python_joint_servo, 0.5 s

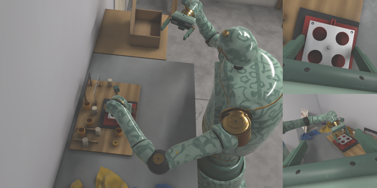R joints 19 54 33 136 -79 78 -40, 371 -235 326, 39 91 -12, 92 -39 -1, 110. L joints 83 33 -73 87 -109 81 -60, 565 62 60, 5 -56 -83, -100 -7 -1, 110. Torso joints 265. Camera 392 960 1234, 6 -65 -75, -99 -15 6
right.servo_j([0.339, 0.937, 0.577, 2.365, -1.387, 1.359, -0.702])
right.gripper.move(0.110)
left.servo_j([1.447, 0.569, -1.267, 1.522, -1.897, 1.409, -1.054])
left.gripper.move(0.110)
torso.move(0.265)

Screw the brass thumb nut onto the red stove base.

left.servo_j([1.490, 0.604, -1.253, 1.595, -1.959, 1.446, -0.773])
left.gripper.move(0.106)
